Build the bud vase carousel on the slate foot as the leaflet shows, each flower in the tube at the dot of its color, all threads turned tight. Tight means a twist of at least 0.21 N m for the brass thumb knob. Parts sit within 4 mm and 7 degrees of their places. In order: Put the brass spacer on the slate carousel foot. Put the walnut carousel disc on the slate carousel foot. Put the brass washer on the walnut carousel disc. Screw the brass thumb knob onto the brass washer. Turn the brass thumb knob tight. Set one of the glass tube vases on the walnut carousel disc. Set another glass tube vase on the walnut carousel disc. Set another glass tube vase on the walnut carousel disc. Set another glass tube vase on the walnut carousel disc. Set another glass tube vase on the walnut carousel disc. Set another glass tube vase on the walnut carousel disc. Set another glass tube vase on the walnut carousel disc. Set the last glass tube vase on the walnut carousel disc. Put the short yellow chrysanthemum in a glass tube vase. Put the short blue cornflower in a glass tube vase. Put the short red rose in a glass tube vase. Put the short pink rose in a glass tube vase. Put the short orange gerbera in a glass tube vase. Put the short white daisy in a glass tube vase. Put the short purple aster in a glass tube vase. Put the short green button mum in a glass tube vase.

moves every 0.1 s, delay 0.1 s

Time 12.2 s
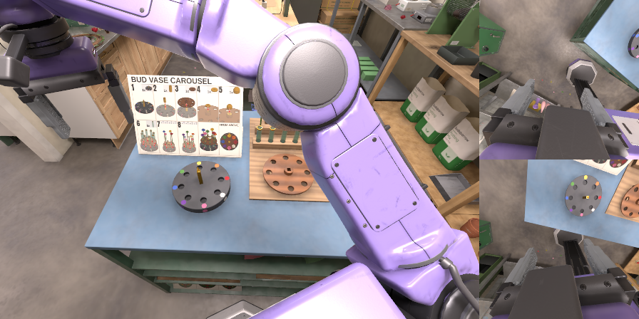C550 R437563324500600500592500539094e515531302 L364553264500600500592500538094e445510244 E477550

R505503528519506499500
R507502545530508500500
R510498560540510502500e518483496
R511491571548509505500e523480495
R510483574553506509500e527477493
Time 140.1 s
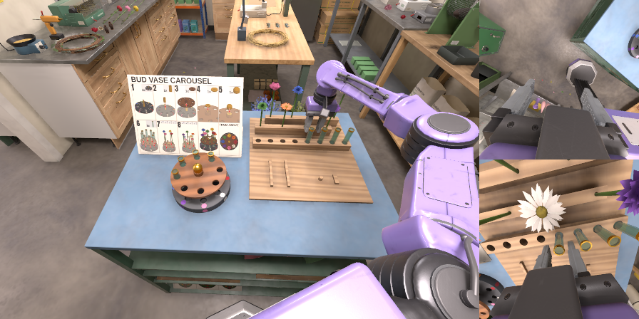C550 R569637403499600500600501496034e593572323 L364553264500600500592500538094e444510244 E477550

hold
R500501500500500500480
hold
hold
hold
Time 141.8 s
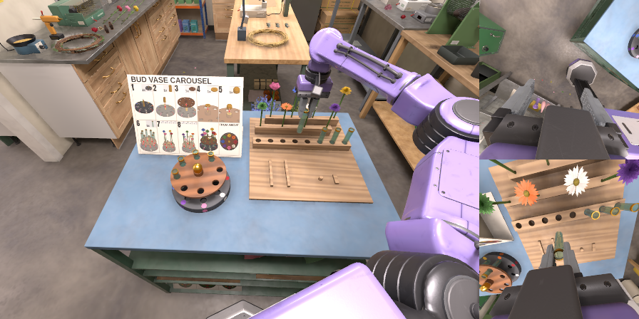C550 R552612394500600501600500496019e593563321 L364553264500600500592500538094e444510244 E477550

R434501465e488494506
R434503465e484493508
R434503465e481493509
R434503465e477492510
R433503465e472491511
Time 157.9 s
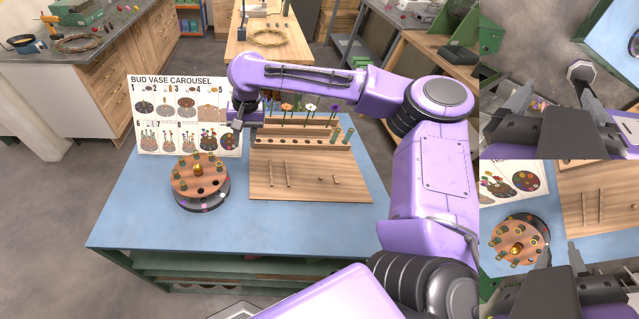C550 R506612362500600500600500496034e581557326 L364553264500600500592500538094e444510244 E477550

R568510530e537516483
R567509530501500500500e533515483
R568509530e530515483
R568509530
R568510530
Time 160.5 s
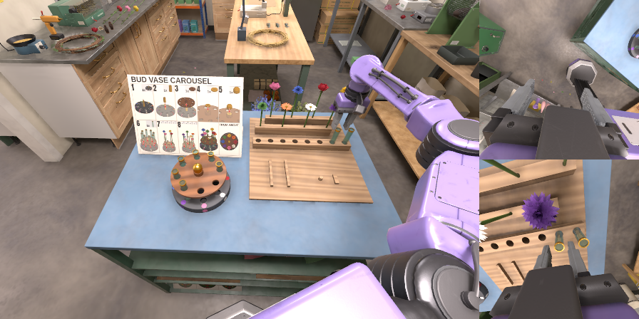C550 R594633402500600500600500496034e599572319 L364553264500600500592500538094e444510244 E477550

R501518500
R500510500
hold
R500501499500500500480
hold
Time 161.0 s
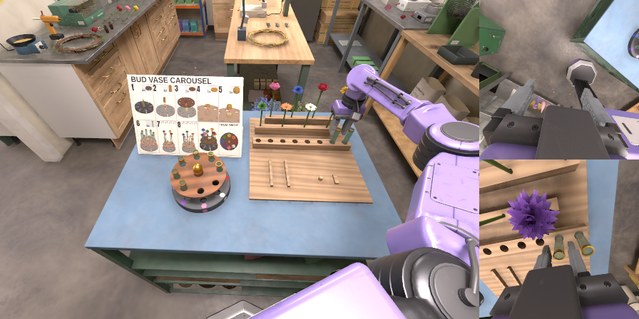C550 R594639402500600500600500496034e598573319 L364553264500600500592500538094e444510244 E477550

hold
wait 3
R500484500
R498467499
R491449496e505488496
R482442490
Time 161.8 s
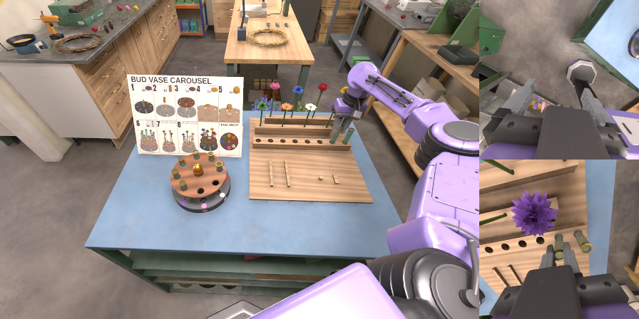C550 R594635402500600500600500496019e599572318 L364553264500600500592500538094e444510244 E477550

R467448483
R453460476
R442476470
R435487467
R433494465
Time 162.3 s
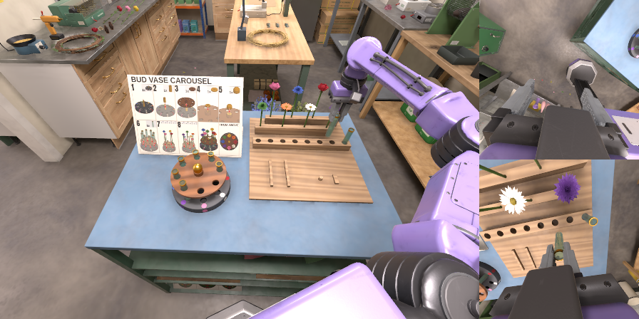C550 R581617396500600501600500496019e603567315 L364553264500600500592500538094e444510244 E477550

R431497465e499498501
R431499465
R431499465
R431499464
R431499464
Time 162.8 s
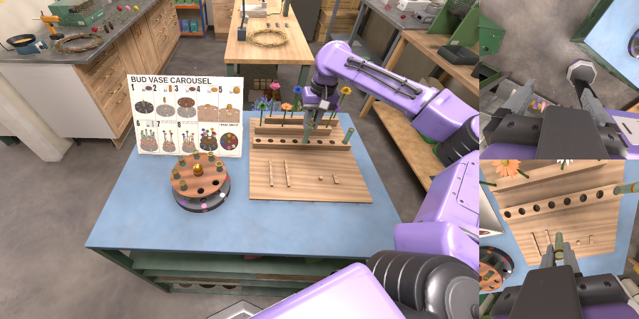C550 R555615383501600501600499496019e603566314 L364553264500600500592500538094e444510244 E477550

R431499464e481492514
R432499465
R432499465
R432499465
R432499465e464486518
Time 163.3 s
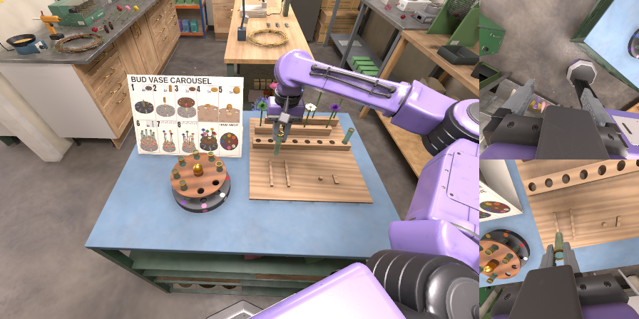C550 R528615369501600501600500496019e595562319 L364553264500600500592500538094e444510244 E477550

R432499465e460487518
R432498465e457488517
R433498465e453488516
R433499465e450488514
R436500467e448488511
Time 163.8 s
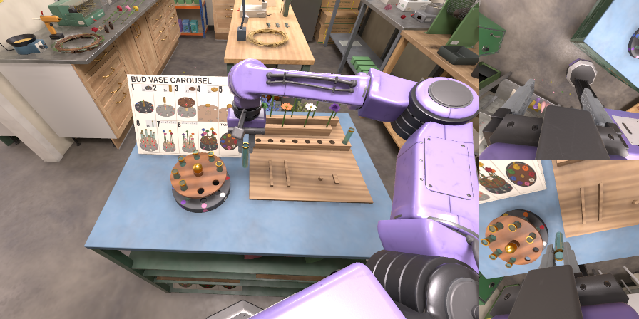C550 R501614356501600501600499496019e580556326 L364553264500600500592500538094e445510244 E477550

R447505473e456493508
R461509480e466498506
R476509488e480502504
hold
hold
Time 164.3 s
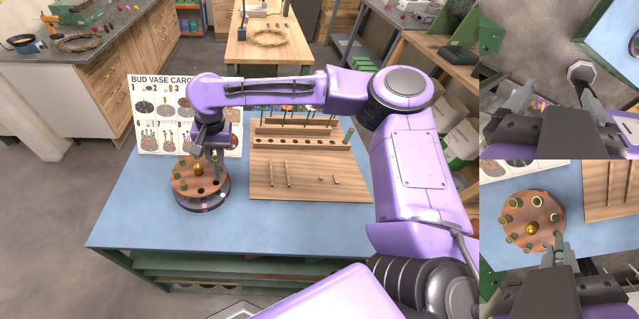C550 R482616346501600501600500496019e564554330 L364553264500600500592500538094e445510244 E477550

R499501499
hold
hold
hold
hold
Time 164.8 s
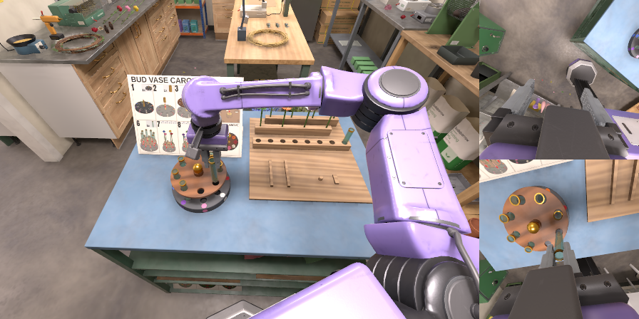C550 R481617345500600501600500496019e563554330 L364553264500600500592500538094e445510244 E477550

hold
R501506501499499500500
R501512501
R500519501
R500522501
R500529500
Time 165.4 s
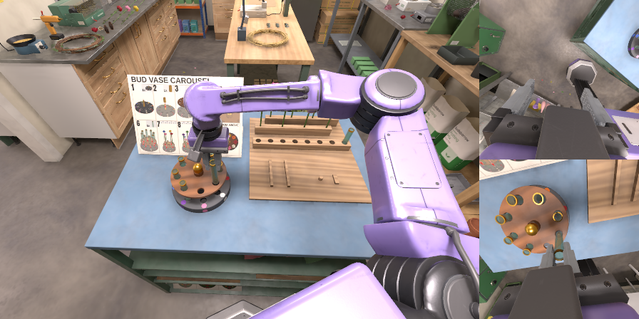C550 R481621346500600500600500497019e563555330 L364553264500600500592500538094e445510244 E477550

R500535500e497519505
R501535500
R501530500
R501524500
R500520499
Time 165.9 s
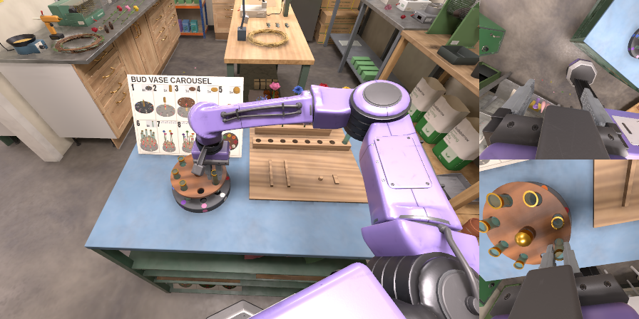C550 R481633346500600499600500497019e562561332 L364553264500600500592500538094e445510244 E477550

R500514499
hold
hold
hold
R500501500500500499515
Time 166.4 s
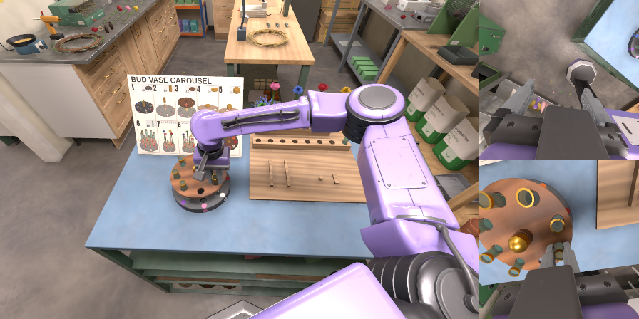C550 R481637345500600500600500497019e561563332 L364553264500600500592500538094e444510244 E477550

hold
hold
R500500500500500500500
R500497500
R500483500e503496499
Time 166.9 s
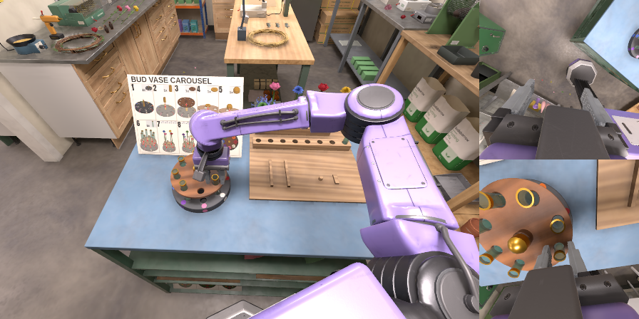C550 R481637345501600500600499497034e561563332 L364553264500600500592500538094e445510244 E477550

R501467501
R503449502
R507439503e510472492
R518437507e518473490
R530443513e527479489
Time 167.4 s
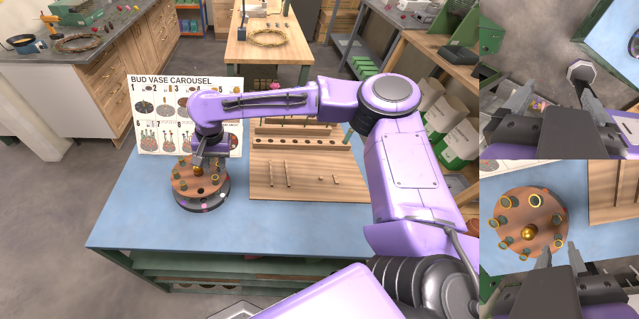C550 R482622346500600500600500497034e563558331 L364553264500600500592500538094e445510244 E477550

R545458520e538489488
R556474525e545499487
R563490528e548508487
R567501529e548514486
R568507529e547517484
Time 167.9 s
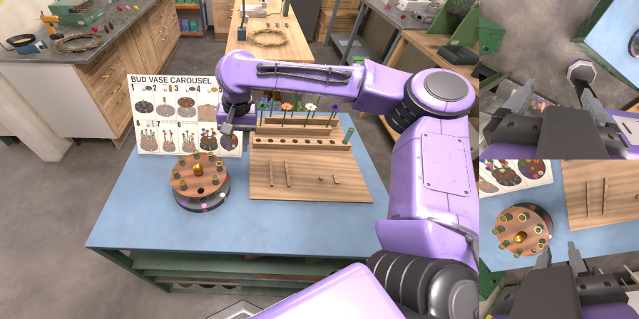C550 R500608355500600500600500497034e577553326 L364553264500600500592500538094e444510244 E477550

R568510530e544519483
R567511530
R567511530
R567512530
R568511530
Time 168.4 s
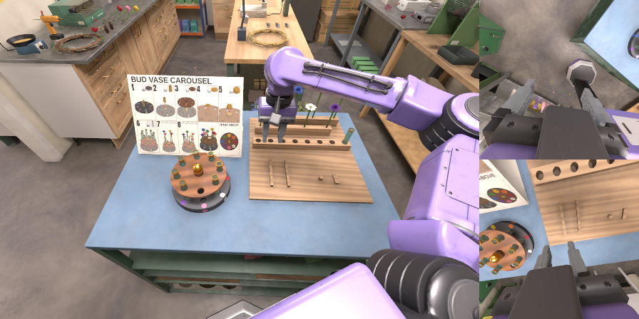C550 R527612366500600500600500497034e594560320 L364553264500600500592500538094e444510244 E477550

R567511529
R567510529e522516484
R567511529
R567511529
R567511530
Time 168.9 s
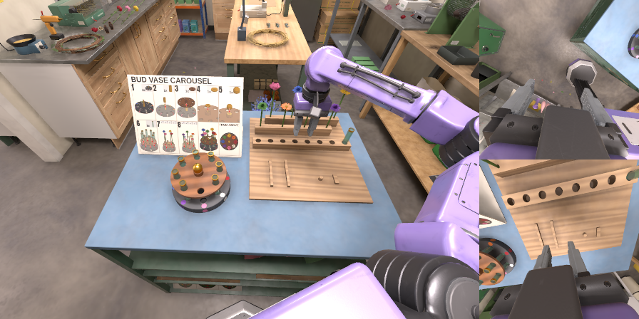C550 R553616378500600499600500497034e604566313 L364553264500600500592500538094e444510244 E477550

R567510529
R567510529
R567510529
R567510530501500500500
R567511530e492505509
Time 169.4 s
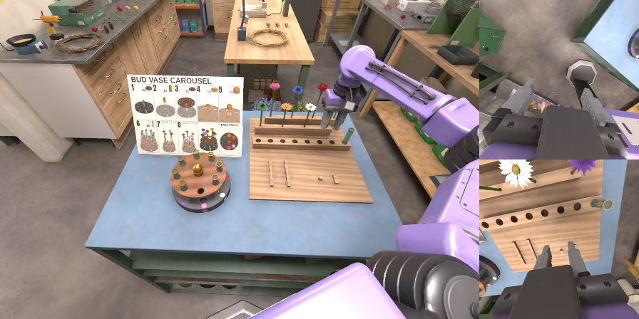C550 R579621390500600499600500497034e607568311 L364553264500600500592500538094e444510244 E477550

R566513530e487507513
R562515528
R549518522
R533520515
R518516509
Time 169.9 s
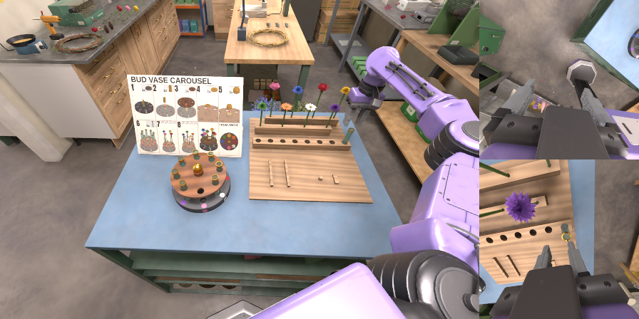C550 R603626400499600499600501497034e601571316 L364553264500600500592500538094e444510244 E477550

hold
R503504502
hold
hold
hold
hold
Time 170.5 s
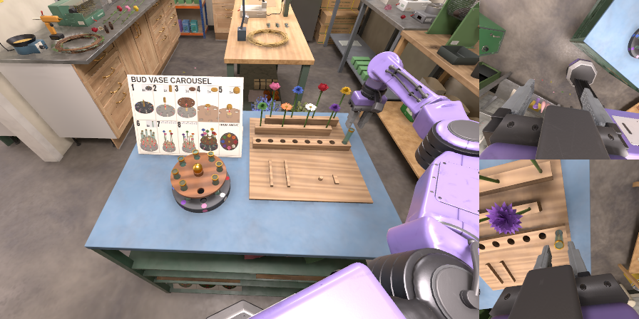C550 R606630402500600499600500497034e599572318 L364553264500600500592500538094e444510244 E477550

R500510500
R500519499501501500500
R500525499
R500525500
R499518500500500500500
hold
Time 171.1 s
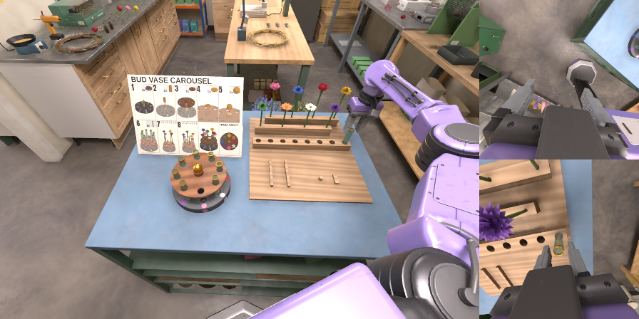C550 R606636402500600500600500496034e599574318 L364553264500600500592500538094e444510244 E477550

R499504500
R500501500500500500480
hold
hold
hold
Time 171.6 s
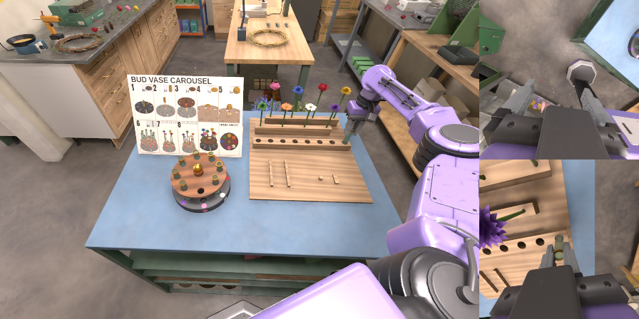C550 R606639402500600500600500496019e599575319 L364553264500600500592500538094e445510244 E477550

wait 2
R500484500
R499467499
R493450496
R484442492
R468447485
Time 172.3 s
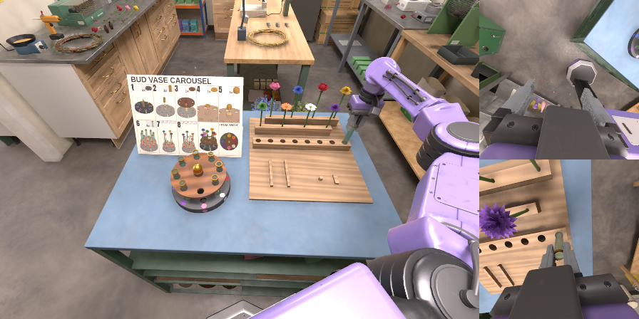C550 R606631401500600500600500496019e600572317 L364553264500600500592500538094e444510244 E477550

R455457479e516491485
R444470473
R438480470
R434486469
R432490468
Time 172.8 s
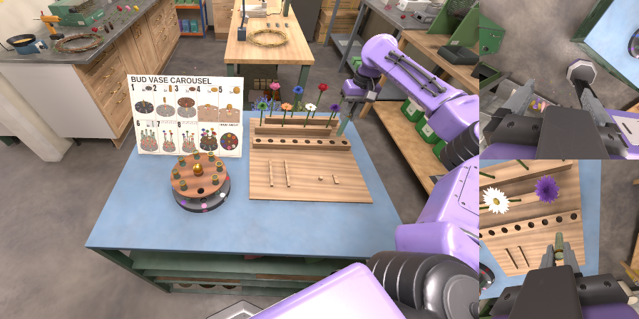C550 R589615394501600501600499496019e606568312 L364553264500600500592500538094e444510244 E477550

R432492467
R432493467
R432493467e494497506
R432494467e490494509
R432494467e487491511
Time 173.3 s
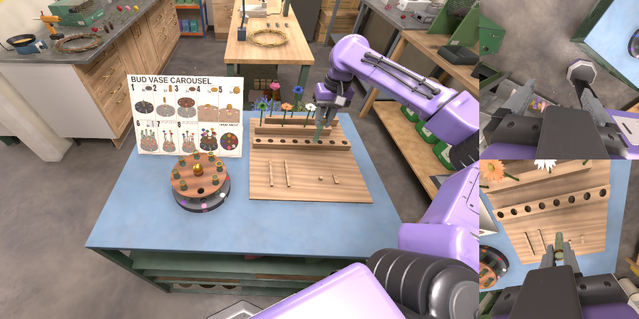C550 R563611382501600501600499496019e607566311 L364553264500600500592500538094e444510244 E477550

R432493467e483490514
R431493468
R431493467
R432493468
R433493468499500500500
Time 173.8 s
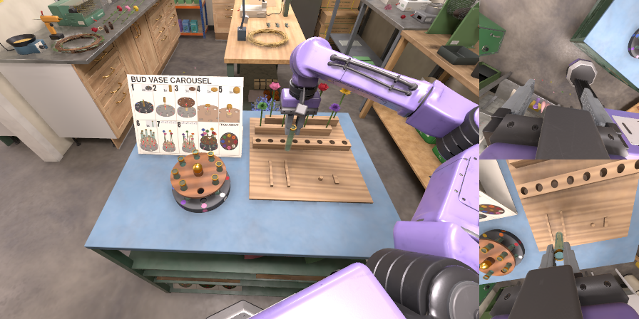C550 R537609370501600501600499496019e600562316 L364553264500600500592500538094e444510244 E477550

R433493468e465481518
R433493468e461483518
R433493468e458484517
R433493468e455485516
R433493468
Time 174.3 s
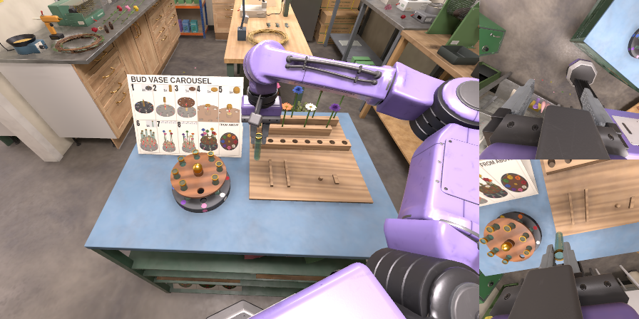C550 R510606357501600500600499496019e586554323 L364553264500600500592500538094e444510244 E477550

R433493468
R433496468e446486509
R434502468e445490507
R439516471e447499507
R447529475e453507506
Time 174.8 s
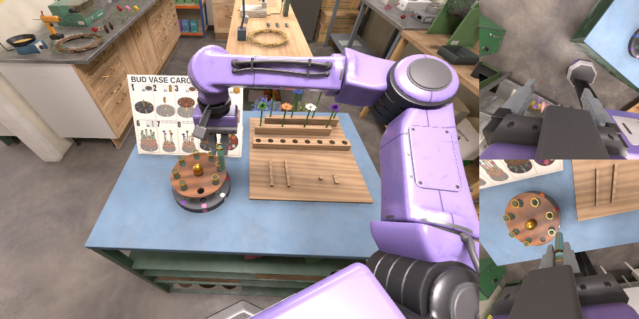C550 R484604345501600500600499496019e565548327 L364553264500600500592500538094e445510244 E477550

R463535483e466513506
R478534490e480516506
R490525496e491511504
R497515498
hold
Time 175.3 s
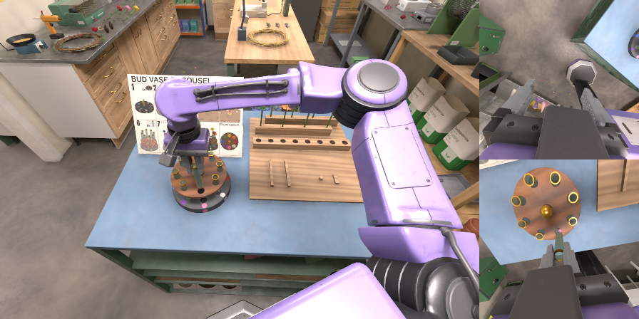C550 R470615338501600500600499496019e553552330 L364553264500600500592500538094e445510244 E477550

hold
hold
hold
hold
hold
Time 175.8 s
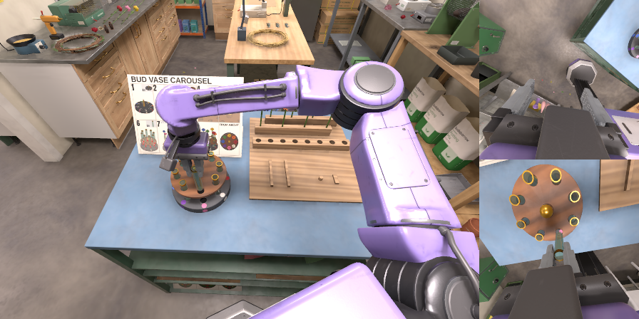C550 R469617338501600500600499496019e552552330 L364553264500600500592500538094e445510244 E477550

R501506501
R500512501500500501500
R500519500
R500523500
R500529500e499516505
R500535500e498519505
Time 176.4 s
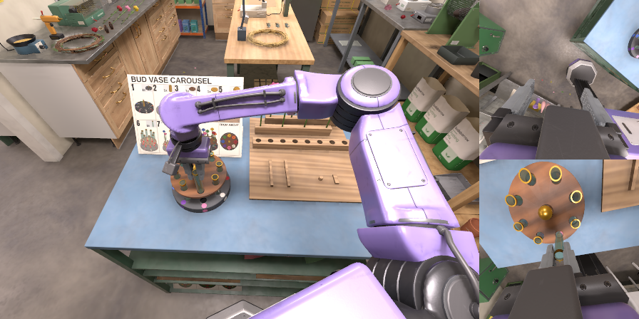C550 R470622338500600500600500496019e552554330 L364553264500600500592500538094e445510244 E477550

R500534500e498520505
R500529500
R500523500
R500520500
R500514500
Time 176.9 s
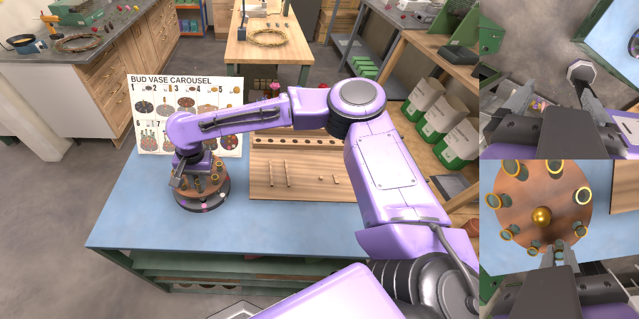C550 R469634338500600500600500496019e551561332 L364553264500600500592500538094e444510244 E477550

hold
hold
hold
R500501500500500500515
hold
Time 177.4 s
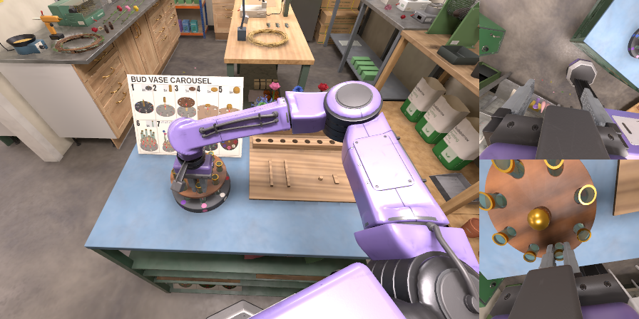C550 R469637338500600500600500496019e551562332 L364553264500600500592500538094e444510244 E477550

hold
hold
R501497500
R501482500
R504466502501500500484e507484497
